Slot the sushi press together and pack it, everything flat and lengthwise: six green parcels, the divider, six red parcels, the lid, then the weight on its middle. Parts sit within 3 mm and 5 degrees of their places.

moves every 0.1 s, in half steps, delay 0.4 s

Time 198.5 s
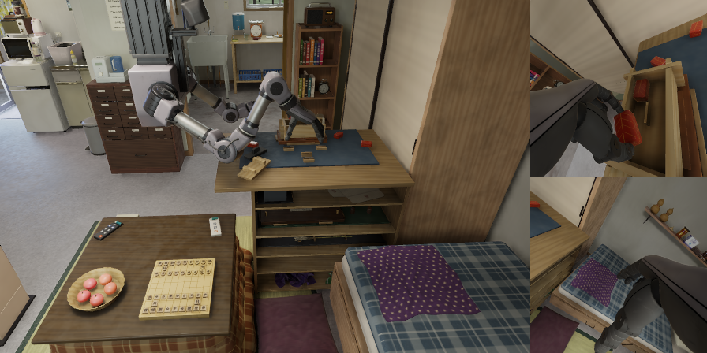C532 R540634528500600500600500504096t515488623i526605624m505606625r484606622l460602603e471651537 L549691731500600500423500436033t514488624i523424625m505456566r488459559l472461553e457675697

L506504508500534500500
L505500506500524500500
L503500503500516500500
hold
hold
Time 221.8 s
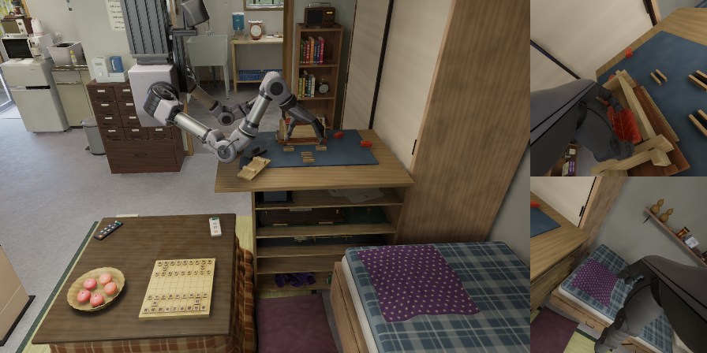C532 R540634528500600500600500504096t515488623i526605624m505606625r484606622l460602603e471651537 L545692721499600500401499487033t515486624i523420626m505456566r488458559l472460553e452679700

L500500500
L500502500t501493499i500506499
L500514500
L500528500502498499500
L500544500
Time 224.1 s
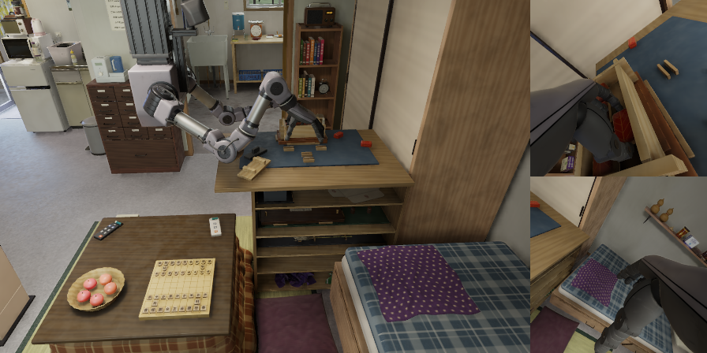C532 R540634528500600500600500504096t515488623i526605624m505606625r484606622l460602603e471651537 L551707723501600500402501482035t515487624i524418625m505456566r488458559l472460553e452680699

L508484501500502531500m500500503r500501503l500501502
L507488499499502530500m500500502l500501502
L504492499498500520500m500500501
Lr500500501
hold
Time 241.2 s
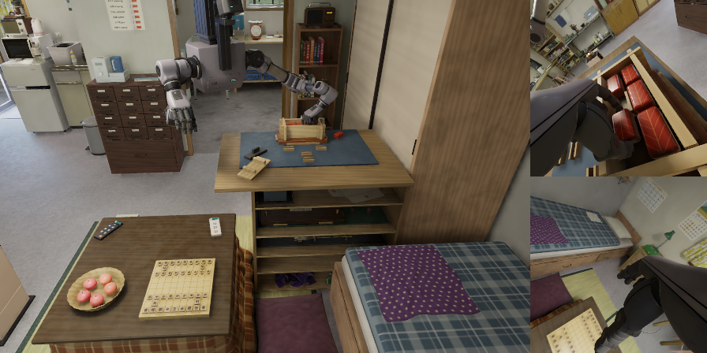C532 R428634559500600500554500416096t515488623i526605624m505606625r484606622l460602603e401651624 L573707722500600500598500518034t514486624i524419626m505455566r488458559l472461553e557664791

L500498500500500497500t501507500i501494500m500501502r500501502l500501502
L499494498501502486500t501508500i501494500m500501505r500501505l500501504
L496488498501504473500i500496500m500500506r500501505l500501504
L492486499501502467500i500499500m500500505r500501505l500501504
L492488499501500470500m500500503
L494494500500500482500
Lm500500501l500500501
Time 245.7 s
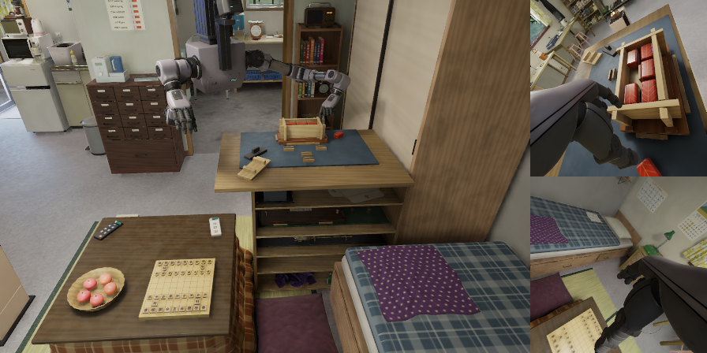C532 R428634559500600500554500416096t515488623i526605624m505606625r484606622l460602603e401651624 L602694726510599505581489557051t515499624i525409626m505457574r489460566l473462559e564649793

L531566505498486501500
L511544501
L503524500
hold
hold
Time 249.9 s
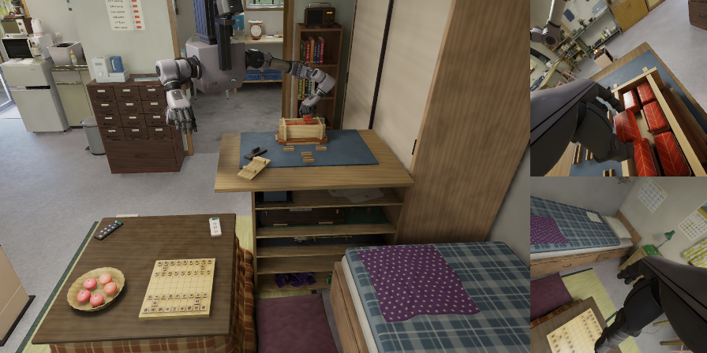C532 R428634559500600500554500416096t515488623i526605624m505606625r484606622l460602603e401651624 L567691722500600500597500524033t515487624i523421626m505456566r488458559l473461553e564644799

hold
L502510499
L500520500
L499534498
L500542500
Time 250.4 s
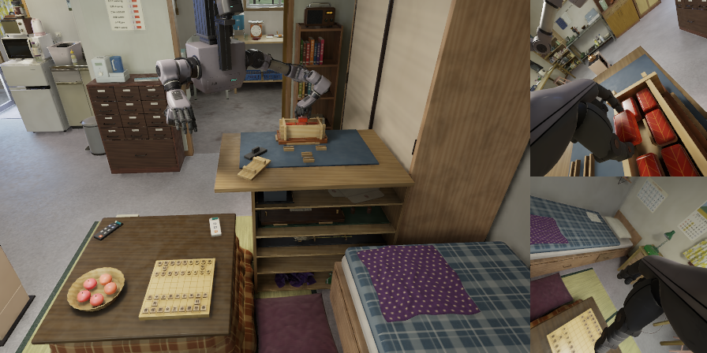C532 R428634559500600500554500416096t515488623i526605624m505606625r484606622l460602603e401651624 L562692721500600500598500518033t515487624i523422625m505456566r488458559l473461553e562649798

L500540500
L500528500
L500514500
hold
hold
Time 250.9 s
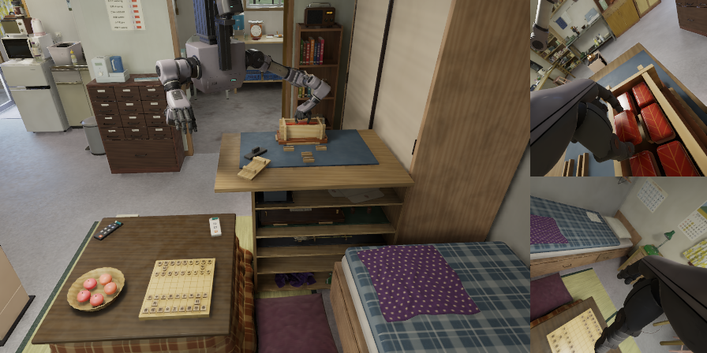C532 R428634559500600500554500416096t515488623i526605624m505606625r484606622l460602603e401651624 L562699721499600500598501518032t515487624i523422625m505456566r488458559l473461553e559656797

hold
L500498500t500497500i500503500
Lt500501500i500500501
Li500499500
Lt500501500
Lt500501500i500499499
L500498500t500501500i500499500
L500496500t500505500i500495500
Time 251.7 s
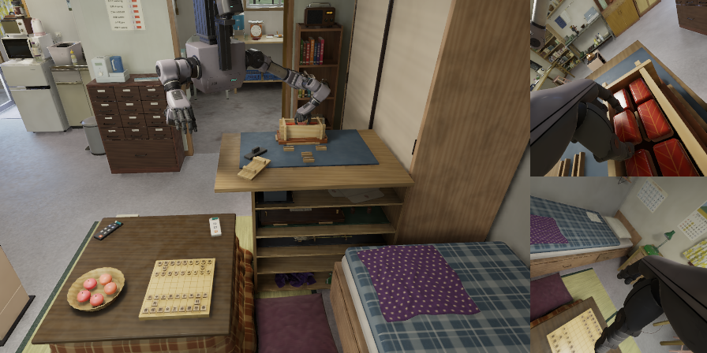C532 R428634559500600500554500416096t515488623i526605624m505606625r484606622l460602603e401651624 L562703721500600500598500518033t515487624i523422626m505456566r488458559l473461553e557659796

Lt501506500i501493500m500500504r500501503l500501503
L500498500m500500506r500501505l500501504
Lm500500506r500501505l500501505
Lm500500504r500501504
Ll500500502
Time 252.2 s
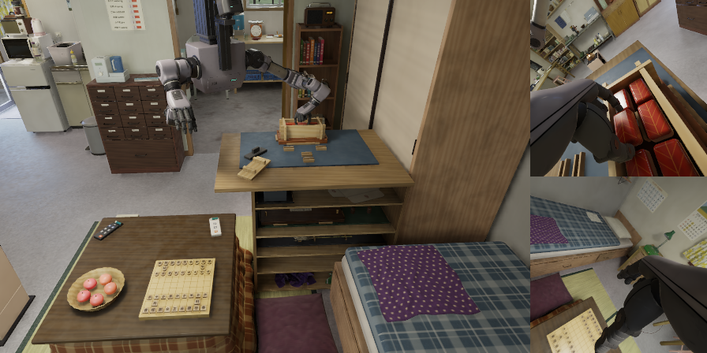C532 R428634559500600500554500416096t515488623i526605624m505606625r484606622l460602603e401651624 L562702721500600500598500518036t514490624i524419625m505456566r488458559l473461553e558659796

L500498500t500501500i500498500
L501492502t500503500i501496500m500500501r500500501
L501482504t500503500
L499470511499502498500
L497462515
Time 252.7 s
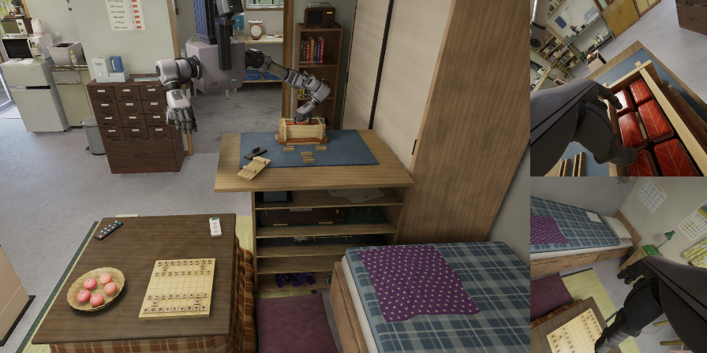C532 R428634559500600500554500416096t515488623i526605624m505606625r484606622l460602603e401651624 L562702721500600500598500518045t515495624i524413625m505457573r489460565l473463559e558659796

L499466514500502500500
L499478508
L498490504
hold
hold
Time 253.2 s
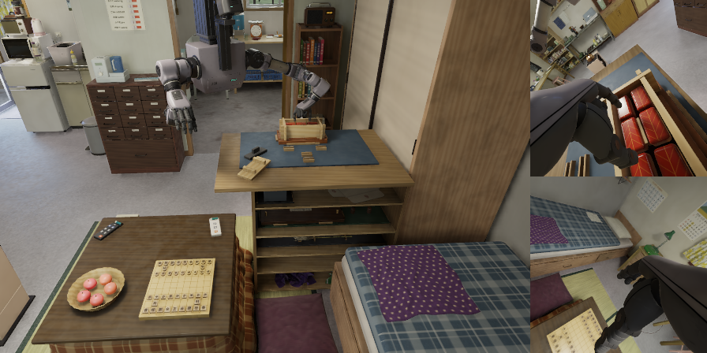C532 R428634560500600500554500416096t515488623i526605624m505606625r484606622l460602603e401651624 L562695724501600500599499517050t515498624i525409625m505457574r489460566l473463559e562648800

hold
Lt500501500i500499500m500500501
Lt500504501i500495501m500499512
Lt500508500i501491501m500485535
Lt500511499i501491500m500463546
Lt500510498i501491498m500443536
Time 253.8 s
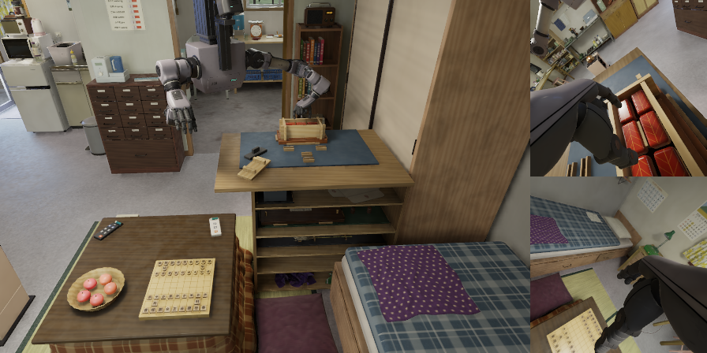C532 R428634559500600500554500416096t515488623i526605624m505606625r484606622l460602603e401651624 L561693724500600500599500517050t515498624i525409625m505457574r489460566l473463559e563641802

Lm500458517
Lm500474502
Lm500488500
hold
Lm500496500 B498498500
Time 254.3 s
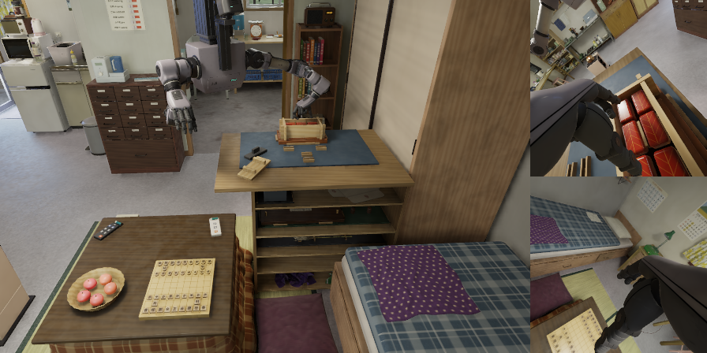C532 R428634559500600500554500416096t515488623i526605624m505606625r484606622l460602603e401651624 L562693724500600500599500517084t515510624i526398626m505423623r489460566l473463559e563641802

B493492500
B486483500
B478474500
B471465500
B465459499
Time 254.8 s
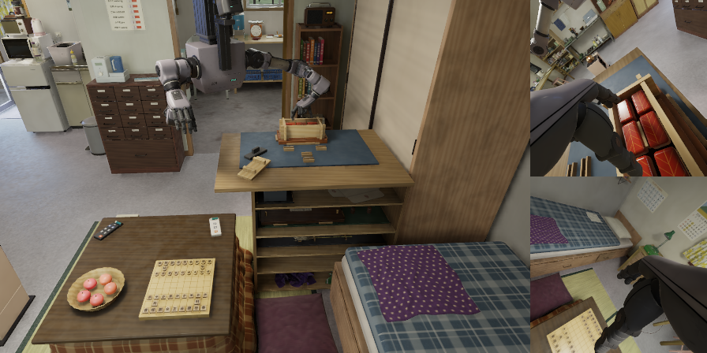C532 R427634560500600500554500416096t515488623i526605624m505606625r484606622l460602603e401651624 L561693724500600500599500517096t515512623i526395625m505394626r489460566l473463559e563641802

B462455499
B458451500
B457450500
B457450499
B459452499
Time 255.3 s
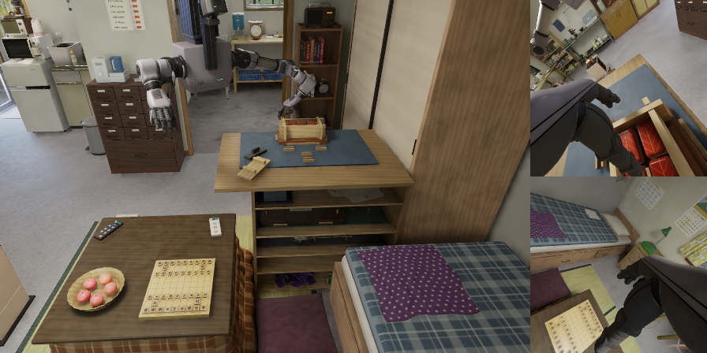C532 R405634563500600500554500416096t515488623i526605624m505606625r484606622l460602603e382651627 L539693727500600500599500516096t515513623i526395625m505394625r489460566l473463559e544641804

B464457500
B468463500
B473468500
B479476500
B487484500
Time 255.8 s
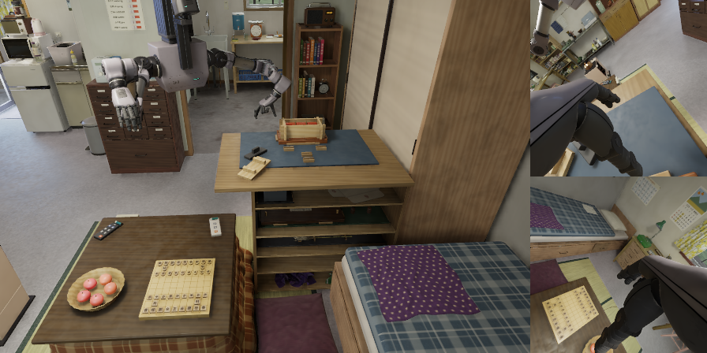C532 R370634568500600500553500415096t515488623i526605624m505606625r484606622l460602603e346651632 L504693732500600500599500516096t515513623i526395625m505394625r489460566l473463559e509641809

hold
hold
hold
hold
hold
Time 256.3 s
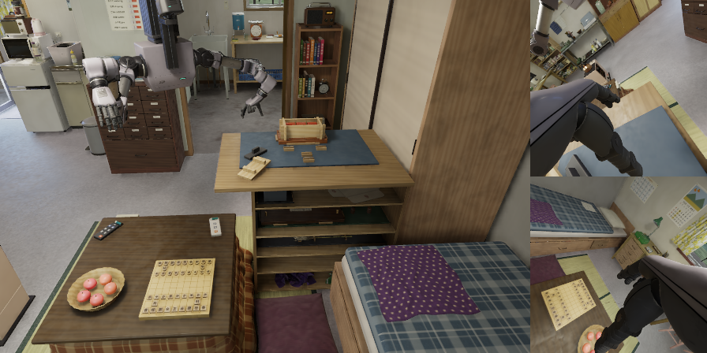C532 R352634570500600500553500415096t515488623i526605624m505606625r484606622l460602603e326651635 L486693735500600500599500516096t515513623i526395625m505394625r489460566l473463559e489641812

hold
L502502487498496501500t500497501i500503501m500503500
L504506471497490500500t500494502i499507501m500507500
L504512449496484501500t500491501i499510500m500510500
L507516434494478500500t500489501i499509500m500511500
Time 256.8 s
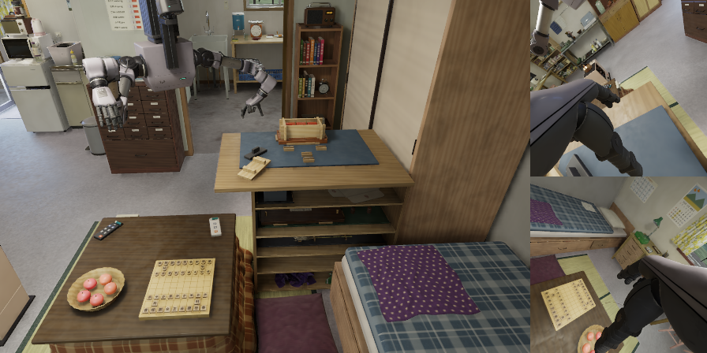C532 R353634570500600500553500415096t515488623i526605624m505606625r484606622l460602603e326651635 L487693734500600500599500516096t515513623i526395625m505394625r489460566l473463559e489641812

L508518423494476500500t500489500m500511500
L508518417494474500500t500490500i500505499m500511500
L509518411494472500500t500490500i499507500m500511500
L512518412496474498500t500490500i499509500m500511500
L512520412497474497500t500490500i499510500m500511500
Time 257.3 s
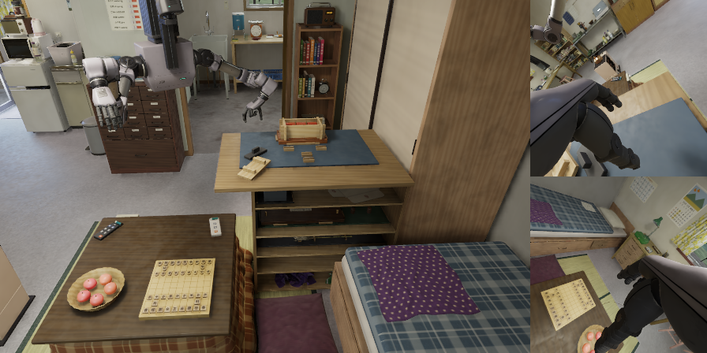C532 R353634570500600500553500415096t515488623i526605624m505606625r484606622l460602603e326651635 L488695724500600497596501528082t515503625i525407626m505404625r489460566l473463559e485658804

L509520411499474498500t500491500i499510500m500507500
L510518413500476497500t500491500i499510500m500505500
L512518412502478496500t500498500i500505500m500504500
L510520410503478497500t500497500i500503500
L510520410504478499500t500497499i500503499
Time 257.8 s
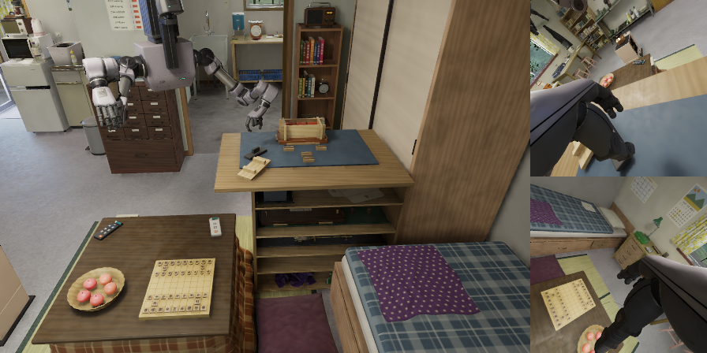C532 R353634570500600500553500415096t515488623i526605624m505606625r484606622l460602603e326651635 L491701698501600493585503552049t515486625i524420626m505423625r489460566l473463559e474680778

L512520412504480499500t500494499i500504499m500503499r500500497l500500498
L513518413506480498500t500499500i500501500m500500499r500500501l500500501
L513518413507480499500i500499500m500499500r500500501l500500501
L512520409508482501500
L513518416510484499500i500499500
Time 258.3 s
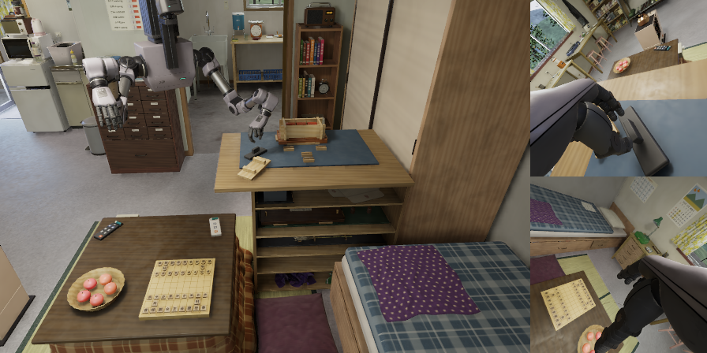C532 R353634570500600500553500415096t515488623i526605624m505606625r484606622l460602603e326651635 L493706674502600497573501569035t515479624i523428625m505428625r489460566l473463559e463684750

L512516427507486499500
L510514444506488500500
L509510464504492499500
L506504482
hold
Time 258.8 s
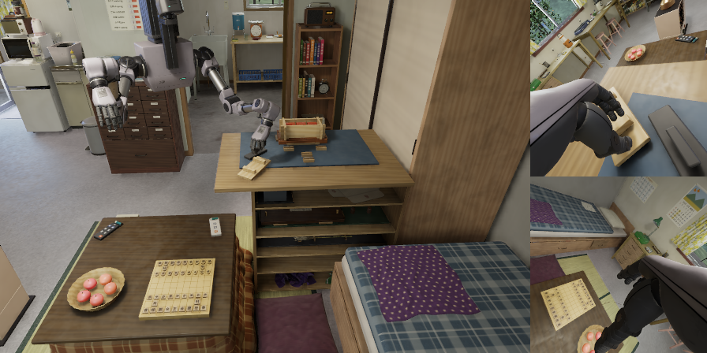C532 R353634570500600500553500415096t515488623i526605624m505606625r484606622l460602603e326651635 L496711651500600505561495579035t515478625i523428625m505427625r489460566l473462560e459673725

L501502502
hold
hold
hold
hold
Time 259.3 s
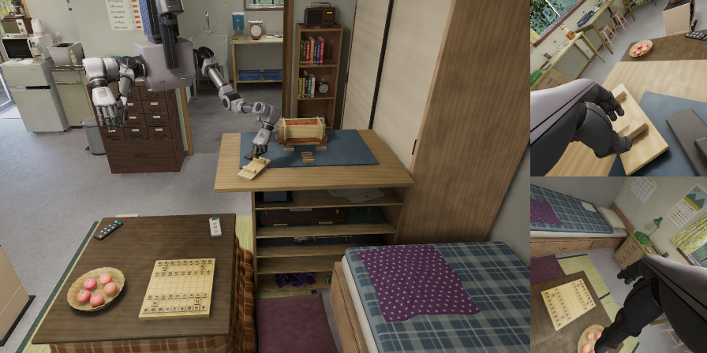C532 R353634570500600500553500415096t515488623i526605624m505606625r484606622l460602603e326651635 L497712644500600508557493582036t515478625i523428625m505427625r489460566l473462560e459665716

L503500500
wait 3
L500522500500500503500t500498500i500502500m500501500
L500542500t500494500i500505500m500505500
L500540500
L500526500t500495500i500505500m500505500
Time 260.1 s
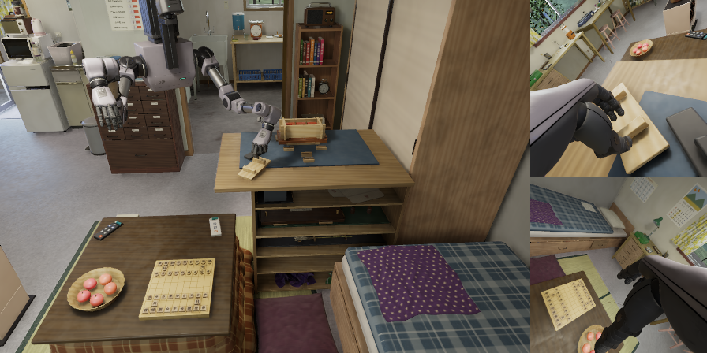C532 R353634570500600500553500415096t515488623i526605624m505606625r484606622l460602603e326651635 L498713644500600508557493582036t515478625i523428625m505427625r489460566l473462560e459665717

L502514499t500495500i500505500m500505500
L500508500t500495500i500505500m500505500
Lt500496500i500505500m500505500
Lt500495500i500505500m500505500
Lt500500499i500501500m500505500
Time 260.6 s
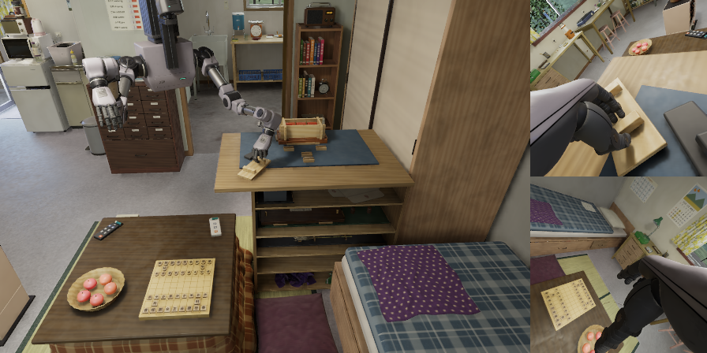C532 R353634570500600500553500415096t515488623i526605624m505606625r484606622l460602603e326651635 L498720644499600508557494582025t515473625i522433625m505432625r489460566l473462560e459664716

Lt500498500i500502500m500501500
Lt501485495i499507497m500505497r500500498l500500499
Lt503472489i499514495m500510494r500500497l500500497
Lt504464483i499518493m500515492
Lt505466484r500500497
L500494500m500515493r500500497l500500498
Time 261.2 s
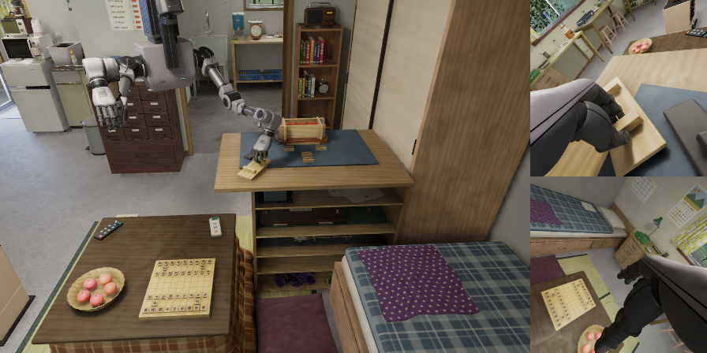C532 R353634570500600500553500415096t515488623i526605624m505606625r484606622l460602603e326651635 L498721644499600508557494582015t515469625i522438626m505439626r489460566l473462560e459664716

L500488500l500500498
L500478500r500500497l500500498
L500472500t505468485i498519493m500516492l500500498
L502480499
Li498519492r500499497l500499498
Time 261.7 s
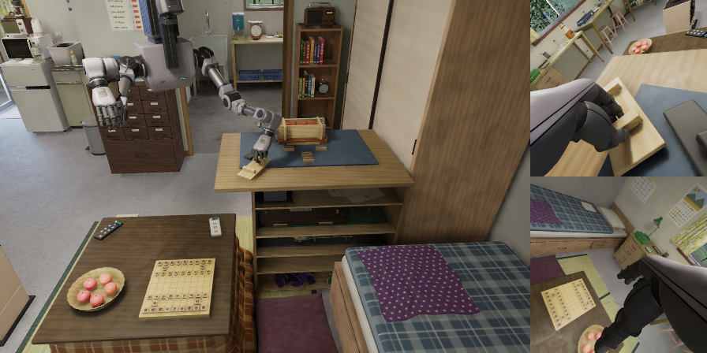C532 R353634570500600500553500415096t515488623i526605624m505606625r484606622l460602603e326651635 L498720644499600508557494582011t515466624i522439625m505439625r489460561l473462556e459664716

L500498500
hold
Lr500499499l500499498
Lt506469485l501502502
hold
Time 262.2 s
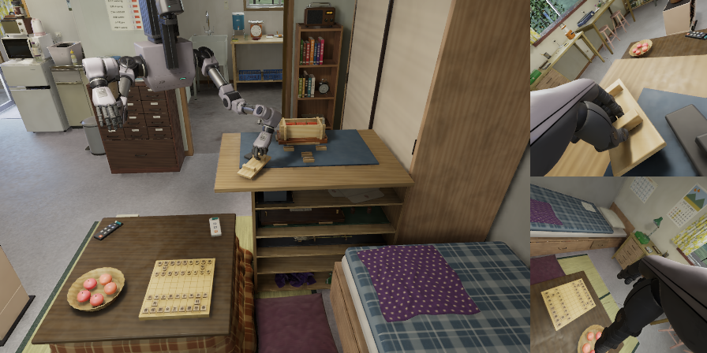C532 R353634570500600500553500415096t515488623i526605624m505606625r484606622l460602603e326651635 L498716644499600508557494582011t515465624i522438626m505439625r488459558l473462553e459664716

Lr500499500
hold
hold
hold
hold
hold
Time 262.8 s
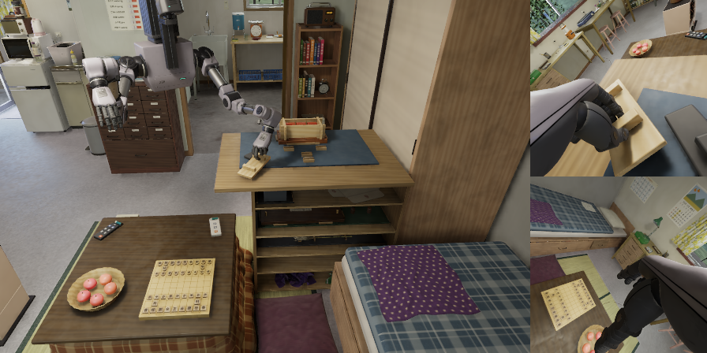C532 R353634570500600500553500415096t515488623i526605624m505606625r484606622l460602603e326651635 L498716644499600508557494582011t515465624i522438626m505439625r488458556l473464554e459664716

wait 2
L501482502498498501500
L505464506498494501500
L517448523498484501500
L525444539498472501500
L529450549498466501500
L530464551498464501500
L533474551497462500500
